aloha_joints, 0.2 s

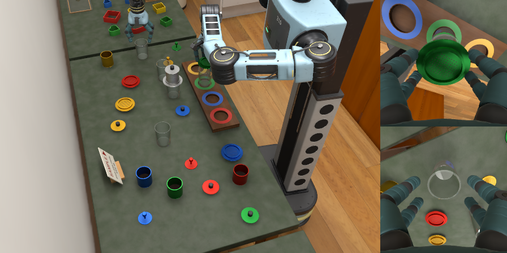R joints 89 52 -101 65 -86 78 25, 562 -401 111, 1 0 -100, -97 22 -1, 65, tips 18 -40 131, 19 41 131, -19 41 131, -19 -41 131. L joints 80 -13 -91 86 -100 90 40, 312 -158 129, 0 0 -100, 52 -86 0, 67, tips 19 41 131, 19 -42 131, -19 -42 131, -19 41 131. Torso joints 715. Base. Camera 610 1059 1128, -12 -66 -74, -98 18 0
[1.392, -0.221, -1.597, 1.495, -1.745, 1.569, 0.692, 0.60, 0.019, 0.041, 0.131, 0.019, -0.042, 0.131, -0.019, -0.042, 0.131, -0.019, 0.041, 0.131, 1.549, 0.906, -1.771, 1.128, -1.494, 1.360, 0.441, 0.58, 0.018, -0.040, 0.131, 0.019, 0.041, 0.131, -0.019, 0.041, 0.131, -0.019, -0.041, 0.131, 0.715, 0.000, 0.000, 0.000]

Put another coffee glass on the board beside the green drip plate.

[1.385, -0.198, -1.605, 1.488, -1.750, 1.557, 0.664, 0.47, 0.019, 0.038, 0.131, 0.019, -0.035, 0.131, -0.019, -0.036, 0.131, -0.019, 0.035, 0.131, 1.501, 0.887, -1.777, 1.102, -1.497, 1.312, 0.434, 0.49, 0.018, -0.035, 0.131, 0.019, 0.036, 0.131, -0.019, 0.037, 0.131, -0.019, -0.036, 0.131, 0.715, 0.000, 0.000, 0.000]
